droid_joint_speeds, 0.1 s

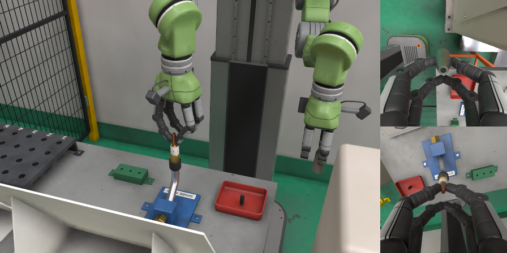R joints -20 3 82 23 126 140 -112, 534 -36 190, 0 0 -100, -21 -98 0, 4, tips 18 -10 146, 18 10 147, -18 5 145, -18 -5 145. L joints 8 -32 77 68 118 150 -70, 429 246 127, 0 0 -100, 100 0 0, 19, tips 18 16 145, 18 -19 145, -18 -4 145, -18 5 145. Torso joints 818. Base. Camera 1146 204 627, -80 -28 -54, -33 95 -1

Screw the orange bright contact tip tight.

[-0.05, 0.24, -0.22, 0.05, -0.12, 0.18, 1.97, 1.00, 0.000, 0.000, 0.000, 0.000, 0.000, 0.000, 0.000, 0.000, 0.000, 0.000, 0.000, 0.000, 0.00, -0.04, 0.15, -0.07, -0.08, 0.10, -0.08, 0.97, 0.000, 0.000, 0.000, 0.000, 0.000, 0.000, 0.000, 0.000, 0.000, 0.000, 0.000, 0.000, -0.031, 0.000, 0.000, 0.00]
